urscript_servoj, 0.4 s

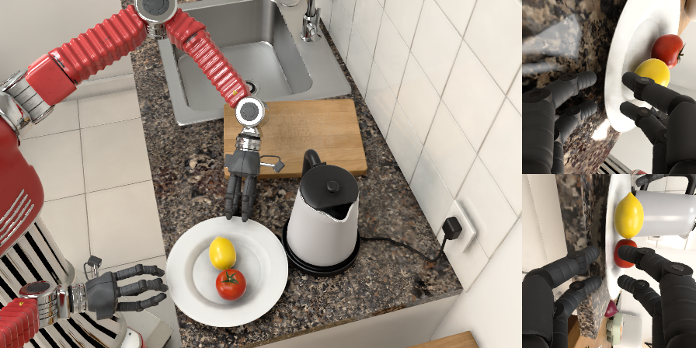R joints 109 17 -133 127 -20 -58 126, 482 90 34, 65 72 -26, 17 19 97, 18, tips 18 -17 147, 18 17 146, -18 17 146, -18 -17 146. L joints -48 112 32 95 -21 47 -86, 535 330 34, 26 -72 -64, 22 -60 77, 25, tips 18 20 147, 18 -21 147, -18 -21 147, -18 21 147. Torso joints 385. Camera 933 -245 1107, -31 52 -80, 86 50 0
servoj([1.9025, 0.3036, -2.3196, 2.2117, -0.3422, -1.0127, 2.2074]) # right
rq_move(218) # right
set_thumb([0.018, -0.017, 0.147]) # right
set_index([0.018, 0.017, 0.146]) # right
set_middle([-0.018, 0.017, 0.146]) # right
set_ring([-0.018, -0.017, 0.146]) # right
servoj([-0.8315, 1.9556, 0.5536, 1.6605, -0.3700, 0.8157, -1.5009]) # left
rq_move(204) # left
set_thumb([0.018, 0.020, 0.147]) # left
set_index([0.018, -0.021, 0.147]) # left
set_middle([-0.018, -0.021, 0.147]) # left
set_ring([-0.018, 0.021, 0.147]) # left
set_torso([0.385])

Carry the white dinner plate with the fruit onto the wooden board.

servoj([1.8410, 0.3156, -2.2364, 2.1511, -0.3020, -0.9551, 2.1244]) # right
rq_move(217) # right
set_thumb([0.018, -0.018, 0.147]) # right
set_index([0.018, 0.017, 0.147]) # right
set_middle([-0.018, 0.017, 0.147]) # right
set_ring([-0.018, -0.016, 0.147]) # right
servoj([-0.8539, 1.9977, 0.5706, 1.6778, -0.3510, 0.7691, -1.4854]) # left
set_index([0.018, -0.020, 0.147]) # left
set_middle([-0.018, -0.020, 0.147]) # left
set_ring([-0.018, 0.020, 0.147]) # left
set_torso([0.383])
